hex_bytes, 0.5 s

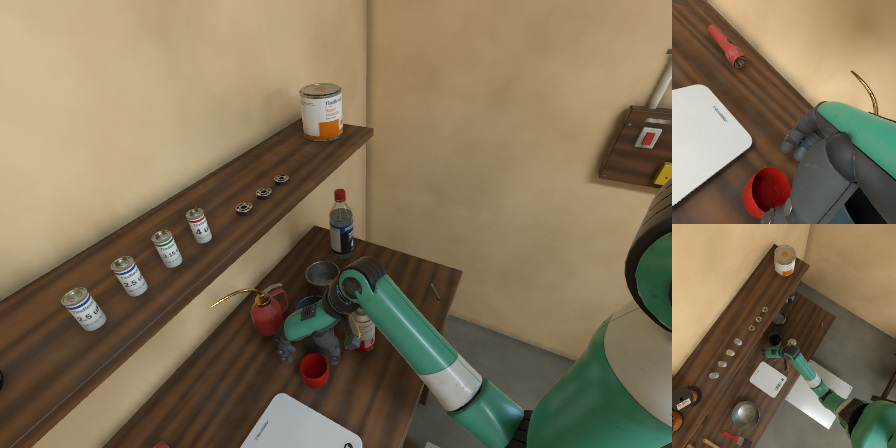R -92 696 422, 3 100 -1, -99 4 15, 82, tips 22 7 153, 30 109 154, 5 109 154. Camera 786, -3 61 79, 100 5 0

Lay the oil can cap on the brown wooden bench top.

7FA817A328037E88184FC800800800800800800800800800
